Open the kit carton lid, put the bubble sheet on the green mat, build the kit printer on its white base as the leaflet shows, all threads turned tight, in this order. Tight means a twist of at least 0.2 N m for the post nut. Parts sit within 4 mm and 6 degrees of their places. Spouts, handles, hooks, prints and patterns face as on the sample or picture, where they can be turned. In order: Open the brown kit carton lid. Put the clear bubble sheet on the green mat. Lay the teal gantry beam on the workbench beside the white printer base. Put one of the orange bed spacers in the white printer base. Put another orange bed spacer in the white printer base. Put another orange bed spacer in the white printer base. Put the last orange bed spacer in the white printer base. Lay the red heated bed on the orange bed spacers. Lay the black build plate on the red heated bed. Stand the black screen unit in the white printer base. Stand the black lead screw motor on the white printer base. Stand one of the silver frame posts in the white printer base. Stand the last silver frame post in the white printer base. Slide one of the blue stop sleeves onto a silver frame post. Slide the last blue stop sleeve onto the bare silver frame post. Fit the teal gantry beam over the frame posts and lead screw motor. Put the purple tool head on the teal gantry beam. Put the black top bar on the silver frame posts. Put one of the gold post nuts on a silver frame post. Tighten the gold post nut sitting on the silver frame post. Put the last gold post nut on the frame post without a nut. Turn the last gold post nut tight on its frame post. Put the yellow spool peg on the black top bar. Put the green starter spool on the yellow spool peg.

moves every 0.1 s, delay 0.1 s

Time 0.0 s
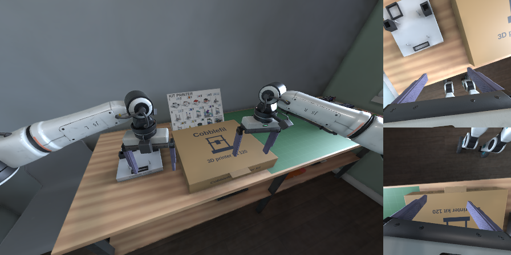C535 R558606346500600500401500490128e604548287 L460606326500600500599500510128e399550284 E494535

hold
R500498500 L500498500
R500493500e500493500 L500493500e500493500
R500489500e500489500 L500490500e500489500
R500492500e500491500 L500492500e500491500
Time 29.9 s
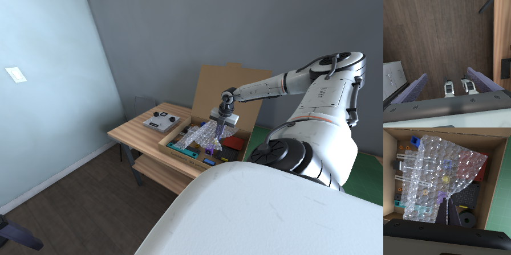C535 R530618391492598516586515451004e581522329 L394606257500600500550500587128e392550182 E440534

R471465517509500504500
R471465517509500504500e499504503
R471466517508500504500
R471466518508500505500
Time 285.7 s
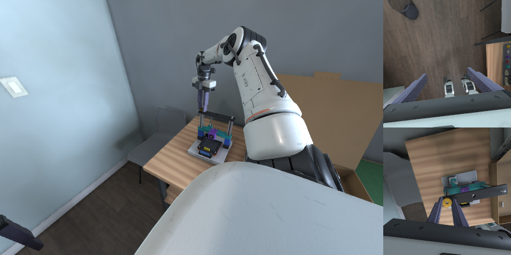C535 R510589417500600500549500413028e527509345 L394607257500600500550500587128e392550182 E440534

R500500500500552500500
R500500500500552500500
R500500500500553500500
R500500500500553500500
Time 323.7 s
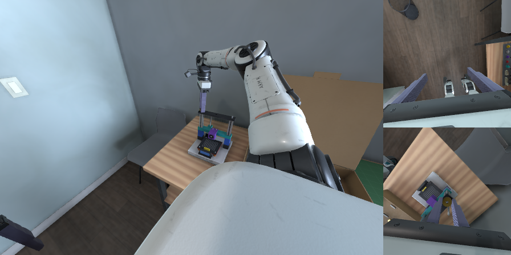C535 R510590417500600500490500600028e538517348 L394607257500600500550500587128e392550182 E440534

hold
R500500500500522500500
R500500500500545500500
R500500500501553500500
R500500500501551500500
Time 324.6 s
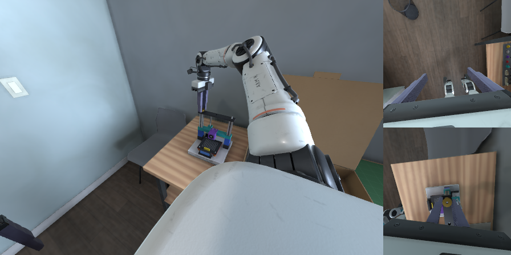C535 R510590417500600500571500571029e537515347 L394607257500600500550500587128e392550182 E440534

hold
hold
hold
R501500500500522500500
R501500500500544500500
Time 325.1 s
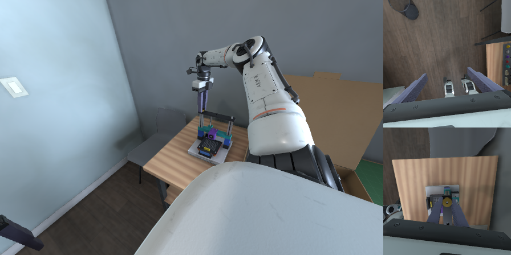C535 R510590417500600500563499577028e537515347 L394607257500600500550500587128e392550182 E440534

R500501500500553500500
R500500500500480500500
hold
hold
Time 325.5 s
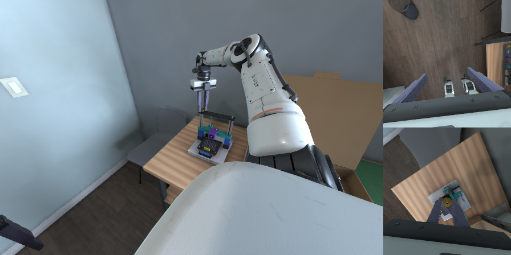C535 R510590417500600500586500550029e536514347 L394607257500600500550500587128e392550183 E440534

hold
hold
R501500501500520500500
R501500501500542500500
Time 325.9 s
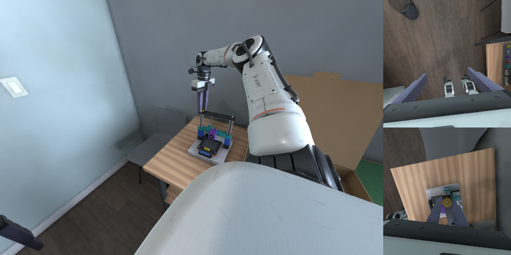C535 R510590417500600500577500564029e536515347 L394607257500600500550500587128e392550182 E440534

R500500500500550500500
R500500500500548499500
R500500500500536499500
R500500500500494500500
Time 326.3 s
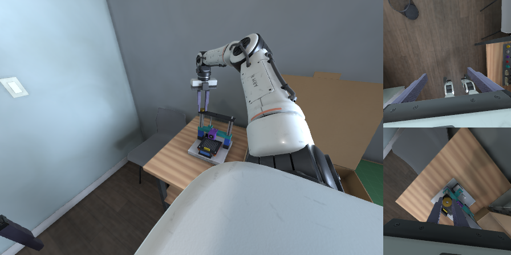C535 R511590417500600500600500506029e534514347 L394607257500600500550500587128e392550182 E440534

hold
hold
hold
hold
R501500500500520500500
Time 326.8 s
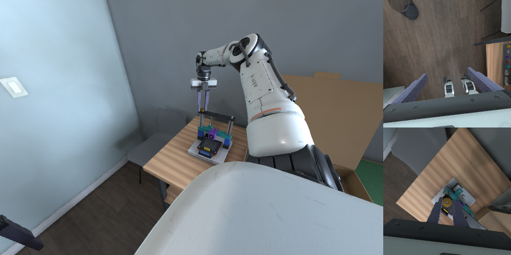C535 R510590417500600500599500511028e534514347 L394607257500600500550500587128e392550182 E440534

R501500500500539500500
R500500500500500500500
hold
hold
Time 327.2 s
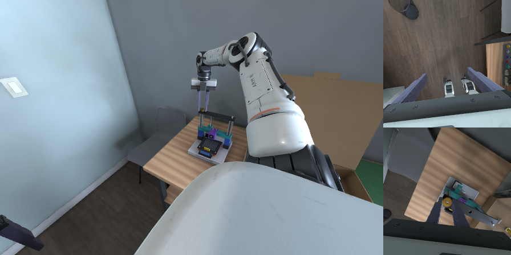C535 R511590417500600500600500493029e534513347 L394607257500600500550500587128e392550182 E440534

hold
hold
R501500500500503500500
R501500500500521500500
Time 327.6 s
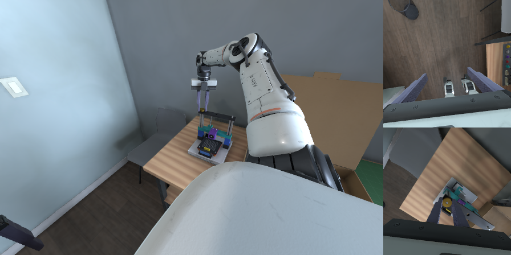C535 R511590417500600500600500498029e534513347 L394607257500600500550500587128e392550182 E440534

R501500500501541499500
R500500500501550499500
R500500500500549499500
R501500500500536500500
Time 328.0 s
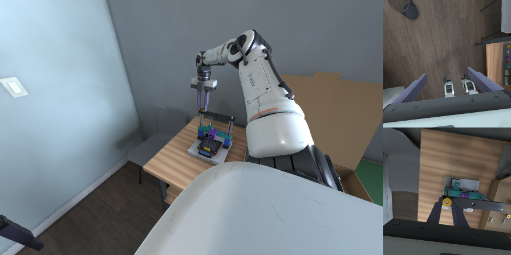C535 R511590417500600500582500443028e533512346 L394607257500600500550500587128e392550182 E440534

R500500500500496500500
hold
hold
hold
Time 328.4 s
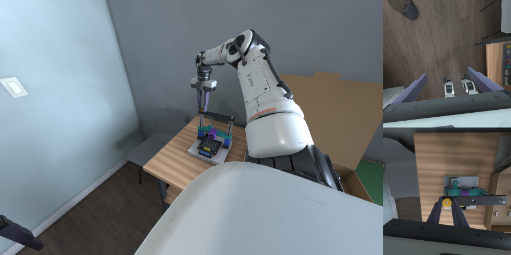C535 R510590417500600500579500439028e532512346 L394607257500600500550500587128e392550182 E440534

hold
R500500500500519500500
R500500500500537500500
R500500500500544500500
R500500500500485500500
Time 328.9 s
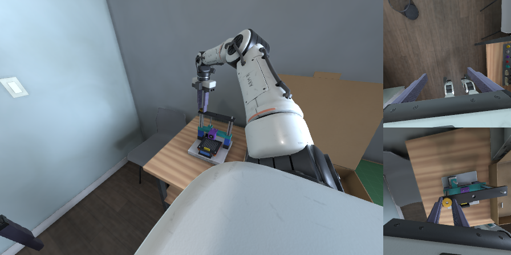C535 R510590417500600500560500420030e531511346 L394607257500600500550500587128e392550182 E440534

hold
hold
hold
hold
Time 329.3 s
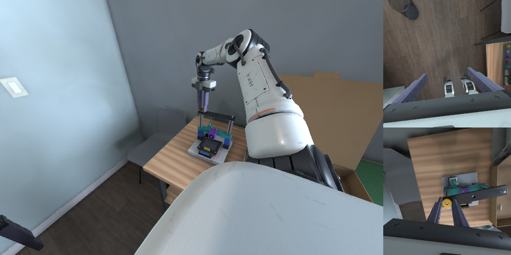C535 R511590417500600500570500429029e532511346 L394607257500600500550500587128e392550182 E440534

R500500500500521500500
R500500500500542500500
R499500500500550500500
R499500500500549500500
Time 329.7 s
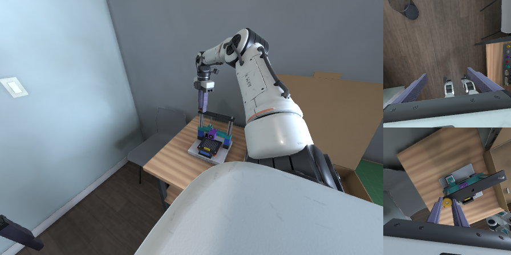C535 R510590417500600500527500404028e529511346 L394607257500600500550500587128e392550182 E440534

R500500500500536500500
R500500500500494500500
hold
hold
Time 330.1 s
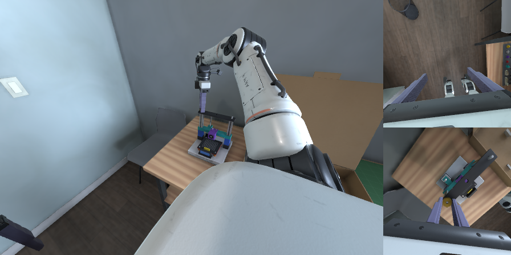C535 R510590417500600500514500401028e529510346 L394607257500600500550500587128e392550182 E440534

hold
hold
R501500500500517500500
R501500500500534500500
R500500500500498500500
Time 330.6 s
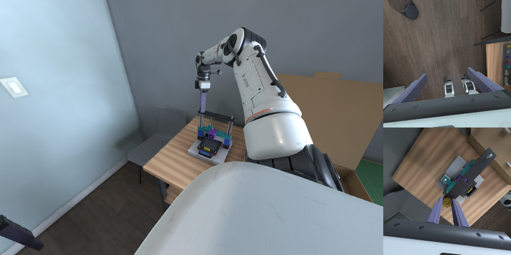C535 R511590418500600500498500400029e529510345 L394607257500600500550500587128e392550182 E440534

hold
hold
hold
hold
R500500500500516500500
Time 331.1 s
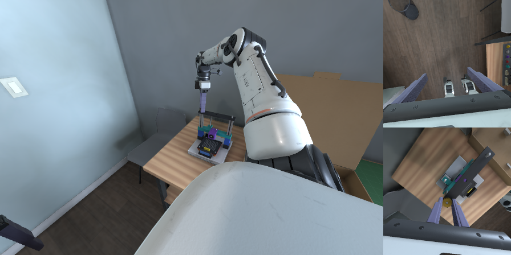C535 R510590417500600500507500400028e529510346 L394607257500600500550500587128e392550182 E440534

R500500500500531500500
R500500500500537500500
R500500500500492500500
hold
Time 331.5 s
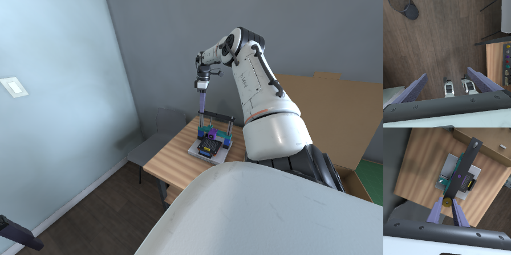C535 R510590417500600500473500404029e528510345 L394607257500600500550500587128e392550182 E440534

hold
hold
hold
R501500501500518500500
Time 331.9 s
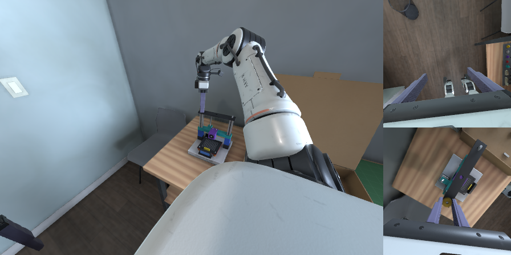C535 R510590417500600500491500400029e528510346 L394607257500600500550500587128e392550182 E440534

R501500501501537499500
R500500500501544499500
R500500500500541500510
R500500501500525500510
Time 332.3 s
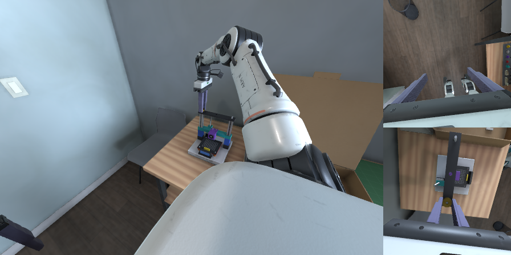C535 R511590418501600500443501418028e526509345 L394607257500600500550500587128e392550183 E440534

R500500500500497500500
hold
hold
hold
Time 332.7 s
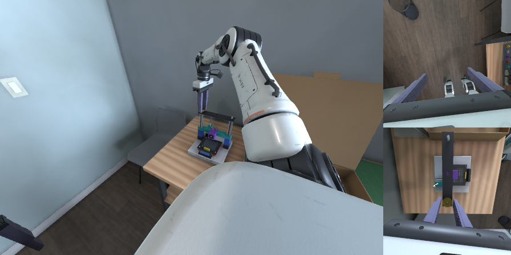C535 R511590417500600500440500420038e525509345 L394607257500600500550500587128e392550182 E440534

hold
R500500500500484500500
R500500500500467500500
R500500500500457500500
R500500500500451500500
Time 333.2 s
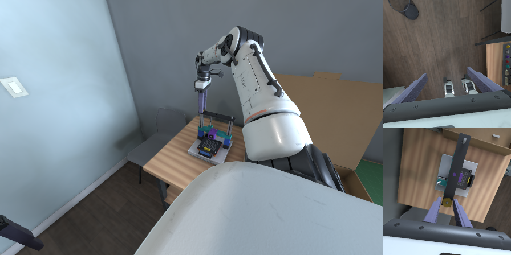C535 R511590417500600500469500405038e527509345 L394607257500600500550500587128e392550182 E440534

R500500500500449500500
R500500500500448500500
R500500500500448500500
R500500500500448500500
